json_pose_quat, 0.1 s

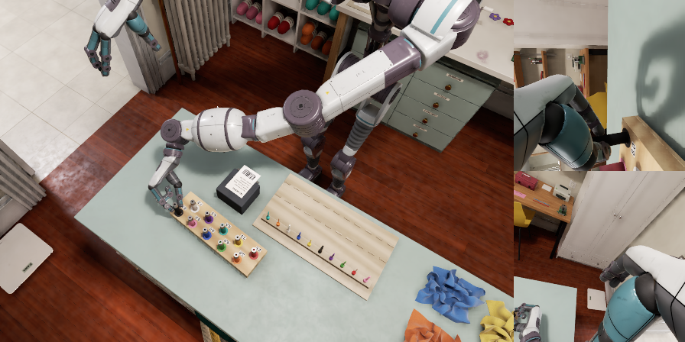R 750 -291 586, 0 0 -100, 98 -20 -1, 119, tips 21 -13 152, 30 130 154, 6 130 155. L 856 -133 86, 20 78 -59, -98 22 -4, 3, tips 23 -41 153, 24 -74 155, 9 -55 83. Base. Camera 1027 415 1242, -35 -33 -87, -70 72 1
{"right": {"position": [0.750, -0.291, 0.586], "rotation": [0.002, -0.775, -0.632, 0.001], "gripper": 0.119, "thumb": [0.021, -0.013, 0.152], "index": [0.030, 0.130, 0.154], "middle": [0.006, 0.130, 0.155]}, "left": {"position": [0.856, -0.133, 0.086], "rotation": [0.365, -0.564, 0.690, 0.270], "gripper": 0.003, "thumb": [0.023, -0.041, 0.153], "index": [0.024, -0.074, 0.155], "middle": [0.009, -0.055, 0.083]}, "base": [0.000, 0.000, 0.000]}

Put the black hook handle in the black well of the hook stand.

{"left": {"position": [0.856, -0.133, 0.082], "gripper": 0.000, "thumb": [0.024, -0.045, 0.152], "index": [0.025, -0.070, 0.154]}}
